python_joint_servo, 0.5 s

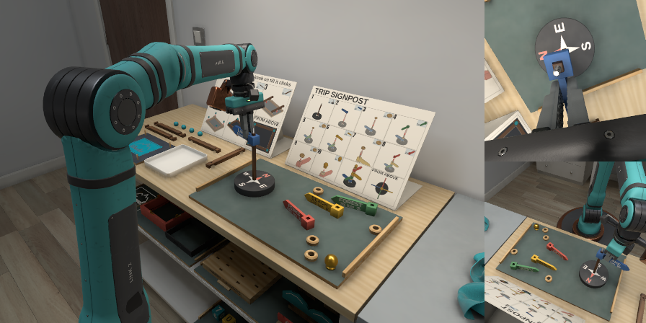R joints -33 4 95 -7 86 -57, 595 314 190, 0 -14 -99, -100 -1 0, 7. Camera 39 -519 624, 47 75 -47, 83 -55 -3
arm.servo_j([-0.574, 0.064, 1.655, -0.117, 1.494, -0.990])
arm.gripper.move(0.007)

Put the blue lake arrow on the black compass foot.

arm.servo_j([-0.574, 0.088, 1.796, -0.120, 1.331, -0.970])
arm.gripper.move(0.000)
